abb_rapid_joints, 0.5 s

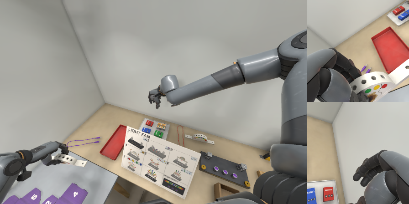R joints 113 63 -126 117 56 -31 79, 596 -102 341, -1 0 -100, 94 35 -1, 43, tips 17 17 124, 26 76 124, 6 77 124, -13 40 66. L joints -28 42 19 132 57 -69 -12, 398 401 241, -1 0 -100, -94 34 1, 19, tips 17 -28 123, 25 -65 124, 6 -64 125, -14 -43 56. Torso joints 819. Base. Camera 133 -14 781, 73 -13 -67, -17 -99 0
T_ROB_R: MoveAbsJ [112.6,63.1,-126.0,117.4,56.1,-30.6,78.7], vmax, fine, tool0;
T_ROB_R: g_MoveTo 43.4;
T_ROB_R: Set_thumb [16.6,16.7,123.5];
T_ROB_R: Set_index [26.2,76.4,124.3];
T_ROB_R: Set_middle [5.6,76.8,124.2];
T_ROB_R: Set_ring [-13.1,40.5,66.4];
T_ROB_L: MoveAbsJ [-28.2,42.1,19.3,131.7,57.2,-69.5,-11.8], vmax, fine, tool0;
T_ROB_L: g_MoveTo 19.3;
T_ROB_L: Set_thumb [17.1,-28.5,123.0];
T_ROB_L: Set_index [25.1,-64.6,124.1];
T_ROB_L: Set_middle [5.6,-63.8,124.5];
T_ROB_L: Set_ring [-13.6,-42.9,56.4];
Set_torso [819.3];
Set_base [0.0,0.0,0.0];

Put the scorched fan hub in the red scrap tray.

T_ROB_R: MoveAbsJ [112.6,63.1,-126.0,117.4,56.0,-30.7,78.8], vmax, fine, tool0;
T_ROB_R: g_MoveTo 44.0;
T_ROB_R: Set_thumb [16.8,16.8,123.4];
T_ROB_R: Set_index [26.4,76.5,124.3];
T_ROB_R: Set_middle [5.6,76.1,124.1];
T_ROB_R: Set_ring [-13.2,40.5,66.5];
T_ROB_L: MoveAbsJ [-28.3,42.1,19.5,131.8,57.3,-69.4,-11.9], vmax, fine, tool0;
T_ROB_L: g_MoveTo 4.6;
T_ROB_L: Set_thumb [23.3,-68.7,103.8];
T_ROB_L: Set_index [23.1,-44.1,116.1];
T_ROB_L: Set_middle [5.6,-42.2,113.6];
T_ROB_L: Set_ring [-13.5,-43.0,56.4];
Set_base [0.0,0.0,-13.9];
